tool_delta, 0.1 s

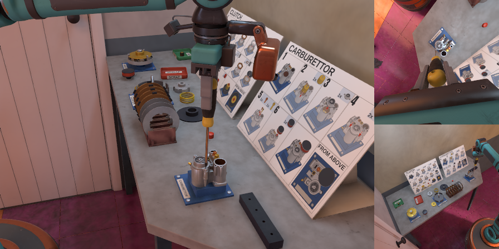R 43 321 660, -1 100 0, 28 1 96, 33. Camera 581, 0 50 87, 100 0 0

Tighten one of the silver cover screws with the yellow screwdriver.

R503499498499499439490
